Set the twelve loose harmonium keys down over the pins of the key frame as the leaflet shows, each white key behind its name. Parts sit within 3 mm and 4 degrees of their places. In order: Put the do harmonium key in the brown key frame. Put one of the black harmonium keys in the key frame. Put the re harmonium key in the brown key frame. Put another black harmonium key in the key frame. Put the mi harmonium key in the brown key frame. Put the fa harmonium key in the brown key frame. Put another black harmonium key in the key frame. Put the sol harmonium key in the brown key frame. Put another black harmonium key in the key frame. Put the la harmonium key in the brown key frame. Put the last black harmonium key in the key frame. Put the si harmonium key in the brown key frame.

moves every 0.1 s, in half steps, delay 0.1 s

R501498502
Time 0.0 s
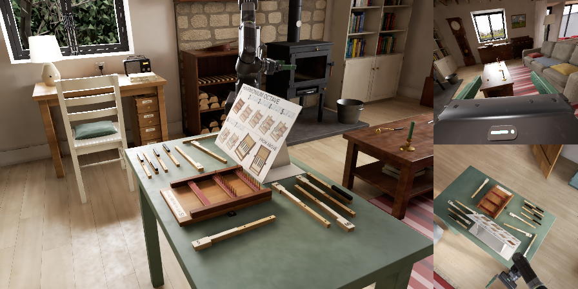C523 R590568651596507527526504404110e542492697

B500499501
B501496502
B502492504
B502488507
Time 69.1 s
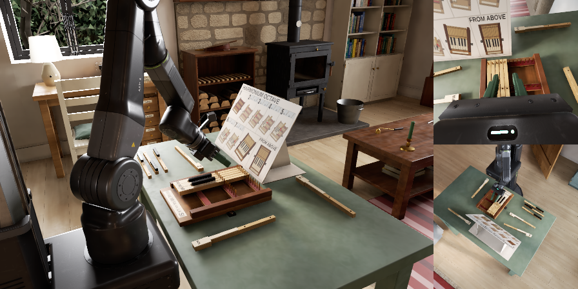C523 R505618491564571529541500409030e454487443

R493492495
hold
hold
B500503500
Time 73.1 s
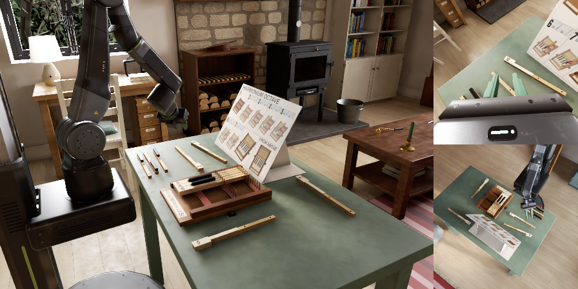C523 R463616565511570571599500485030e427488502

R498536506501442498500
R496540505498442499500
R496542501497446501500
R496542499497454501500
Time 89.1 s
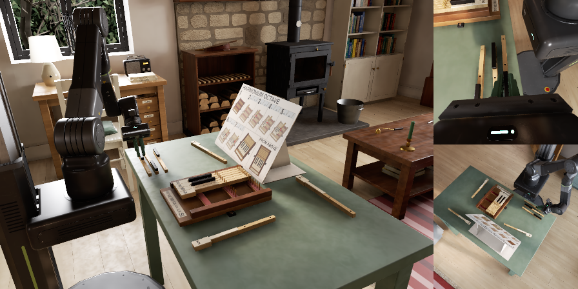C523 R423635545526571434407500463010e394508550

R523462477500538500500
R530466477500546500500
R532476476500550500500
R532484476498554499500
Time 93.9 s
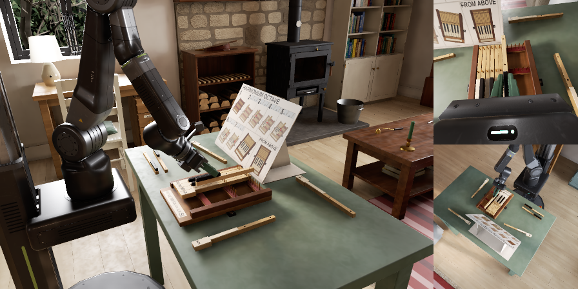C523 R498623480564571530542500409010e439490465

hold
R499498502
R497498503
R496500505
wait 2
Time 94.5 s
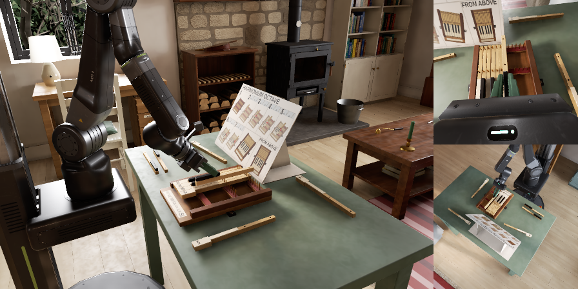C523 R498623480564571530542500409010e439490465

hold
R500506500
R498512499
R498514499
R498514499
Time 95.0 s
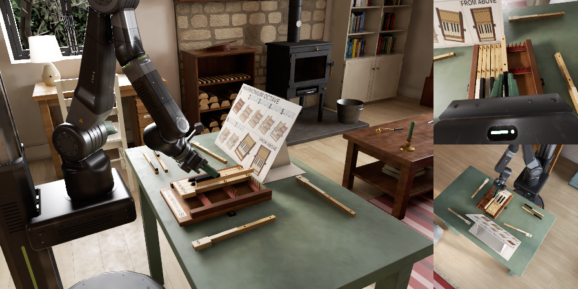C523 R498625480564571530542500409010e442491464

R500514500
R499514502
R499514502
R499514502
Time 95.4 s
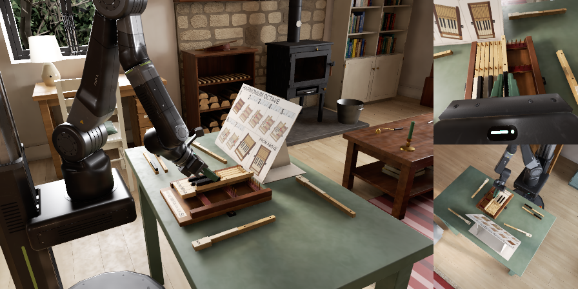C523 R498628480564571530542500409010e447494461

R500516500
R500516500
R499514502
R499508502
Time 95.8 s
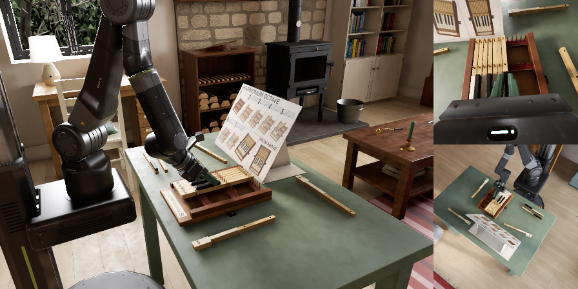C523 R498632480564571530542500409010e451497459

R499504502
hold
hold
R497502501499500502510
R497502501499500502507
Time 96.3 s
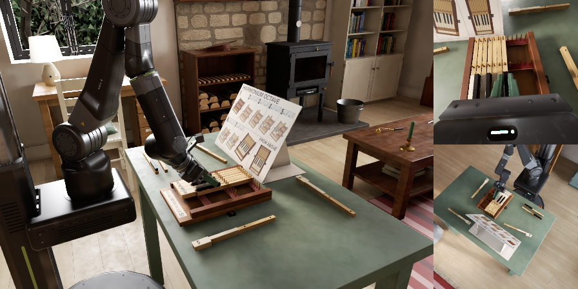C523 R498632480564570530542500409010e451497458

hold
hold
R499502502
hold
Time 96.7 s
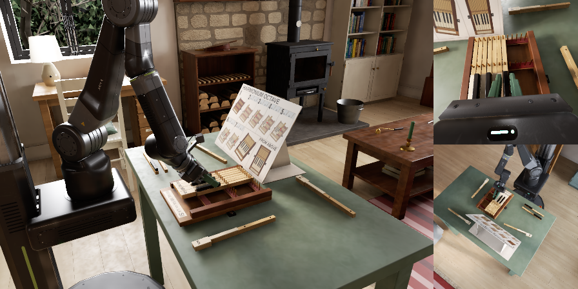C523 R498633480564571530542500409017e452497458

R499492502
R500480500
R505468491
R513456477
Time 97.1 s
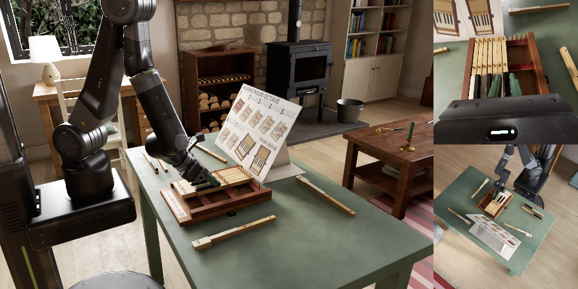C523 R498630480564571530542500409017e447494461

R522456457498500499513
R537464433
R547478417500500500500
R549492413500498500500
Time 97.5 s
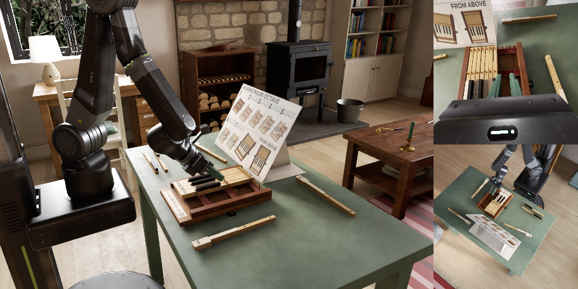C523 R505622468564571530542500409022e440491461

R549504413
R548512415
R544518420500500500500
R539524429
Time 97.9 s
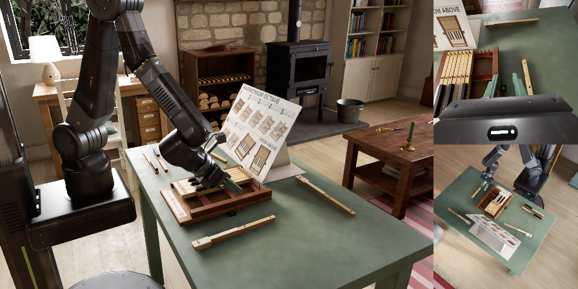C523 R516623449563571531544500410030e447496451

R530528447498500499500
R518530468
R508522484
R502510494
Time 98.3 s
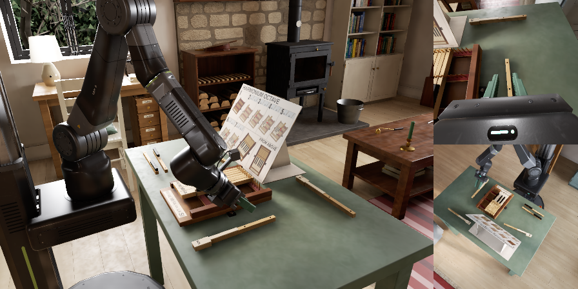C523 R522630438563571531544500410030e453502444

R497502501500500500500
hold
hold
R503518503
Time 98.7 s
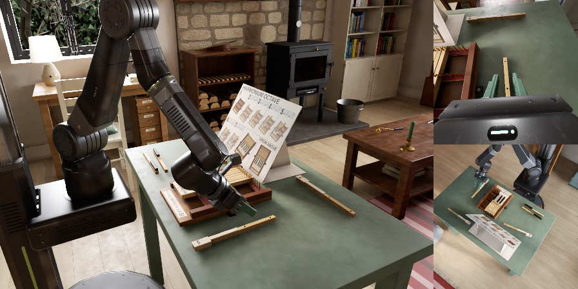C523 R522631438563571531544500410030e454503444

R509538505500498500500
R511544506
R508538507
R504526506
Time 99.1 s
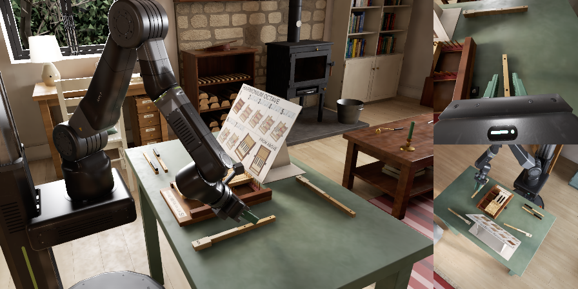C523 R524639439563571532545500411030e460509441

R503518503
hold
hold
R497498501500500500470
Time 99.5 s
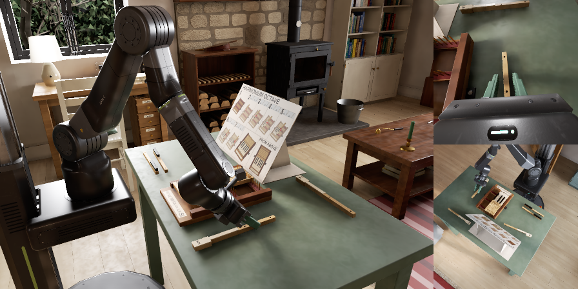C523 R525642439563571532545500411030e462511440

hold
hold
hold
hold
hold
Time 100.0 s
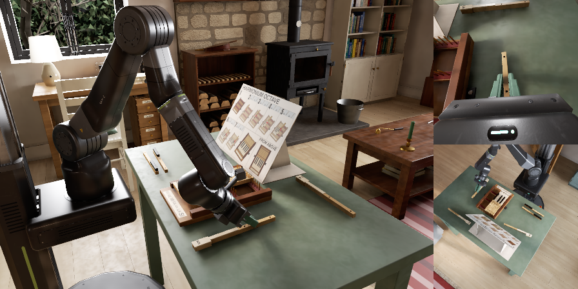C523 R525642439563571532545500411011e462511440

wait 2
R499490502
R500478506499500497500
R498464512
R495454519
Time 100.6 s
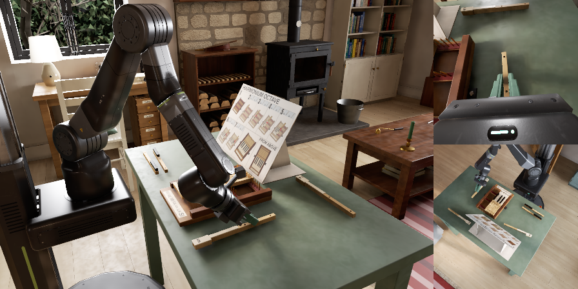C523 R525639440564570531545500411011e459508442

R491448535
R488446551
R484450567499500502500
R482456579501502503500
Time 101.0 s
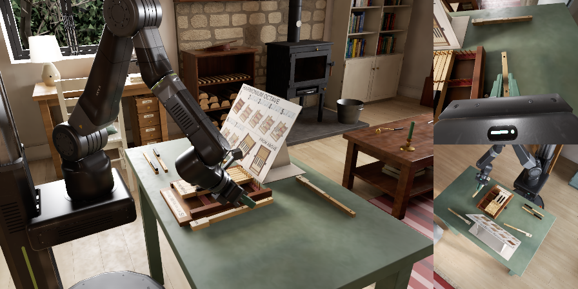C523 R523628449564571531545499410011e451498453

R481464587
R479474588
R478482590501502498500
R480490589
